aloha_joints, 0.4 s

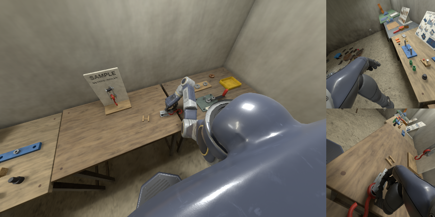R joints 37 35 4 58 32 -108 -110, 449 -380 863, 0 0 -100, 22 97 0, 5, tips 18 32 106, 19 60 108, 7 44 65, -10 41 58, -22 40 53. L joints 99 103 -65 120 68 -107 107, 341 479 1231, 25 8 -97, -3 -100 -9, 96, tips 15 12 123, 21 -106 124, 4 -106 125, -13 -107 122, -28 -104 102. Torso joints 671. Base. Head -36 53. Camera 93 -44 1524, 49 -36 -80, -59 -81 0
[1.724, 1.794, -1.127, 2.086, 1.194, -1.862, 1.859, 1.00, 0.015, 0.012, 0.123, 0.021, -0.106, 0.124, 0.004, -0.106, 0.125, -0.013, -0.107, 0.122, -0.028, -0.104, 0.102, 0.637, 0.617, 0.066, 1.008, 0.564, -1.888, -1.923, 0.05, 0.018, 0.032, 0.106, 0.019, 0.060, 0.108, 0.007, 0.044, 0.065, -0.010, 0.041, 0.058, -0.022, 0.040, 0.053, 0.671, 0.000, 0.000, 0.000, -0.635, 0.920]

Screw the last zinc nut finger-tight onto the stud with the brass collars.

[1.721, 1.794, -1.129, 2.084, 1.193, -1.862, 1.860, 1.00, 0.015, 0.012, 0.123, 0.021, -0.106, 0.124, 0.004, -0.106, 0.125, -0.013, -0.107, 0.122, -0.028, -0.104, 0.102, 0.532, 0.311, 0.238, 1.437, 0.536, -1.523, -1.219, 0.00, 0.018, 0.034, 0.105, 0.019, 0.055, 0.106, 0.007, 0.044, 0.064, -0.010, 0.042, 0.058, -0.021, 0.041, 0.053, 0.671, 0.000, 0.000, 0.000, -0.634, 0.920]
